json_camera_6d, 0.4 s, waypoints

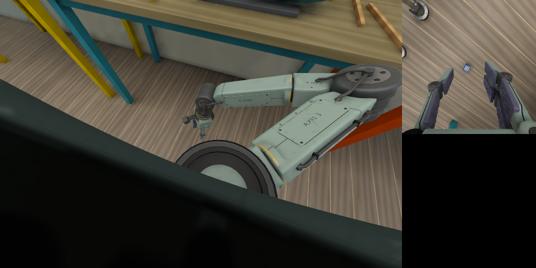R -8 -16 707, -12 45 89, -31 -86 39, 54. Base. Head 19 66. Camera 1070, 0 -41 -91
{"arm": {"position": [-0.008, -0.016, 0.707], "rotation": [-0.943, 0.228, -0.242, -0.310, -0.865, 0.395], "gripper": 0.054}, "base": [0.000, 0.000, 0.000], "head": [0.337, 1.152]}

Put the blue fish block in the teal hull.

{"arm": {"position": [0.044, 0.029, 0.836], "rotation": [-0.998, -0.070, 0.007, 0.067, -0.909, 0.412], "gripper": 0.054}, "base": [0.000, 0.000, 0.000], "head": [0.337, 1.150]}
